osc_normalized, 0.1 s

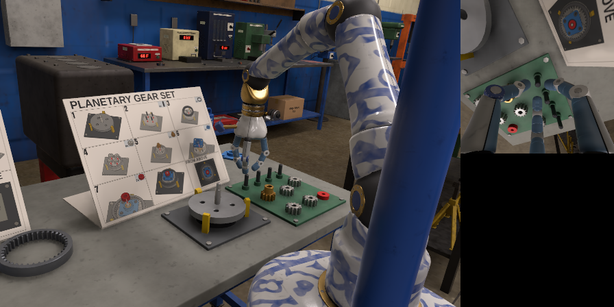R 569 -65 71, 0 1 -100, 77 -64 -1, 28, tips 0 -21 147, 19 11 146, -19 11 146. Base. Camera -254 447 444, 83 -46 -33, -46 -88 7

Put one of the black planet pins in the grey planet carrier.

[0.005, -0.005, -0.042, 0.000, 0.000, 0.000, 0.73, 0.000, 0.019, 0.000, -0.015, -0.014, 0.001, 0.015, -0.008, 0.001, 0.000, 0.000, 0.000]
